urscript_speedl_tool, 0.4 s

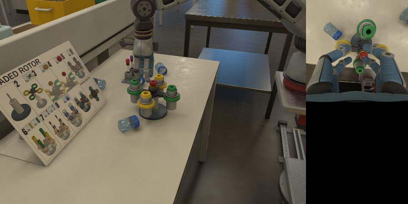R -32 426 885, 1 100 -1, 19 0 98, 27, tips 18 -22 146, 18 22 147, -18 21 146, -18 -22 146. Base. Camera 601, 0 52 85, 100 0 0

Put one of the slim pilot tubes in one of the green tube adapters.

speedl(in_tool([0.058, 0.198, -0.014, -0.05, -0.16, -1.02]), a=5)
rq_move(199)
set_thumb([0.000, 0.000, 0.000])
set_index([0.000, 0.000, 0.000])
set_middle([0.000, 0.000, 0.000])
set_ring([0.000, 0.000, 0.000])
set_base([0.000, 0.000, 0.000])
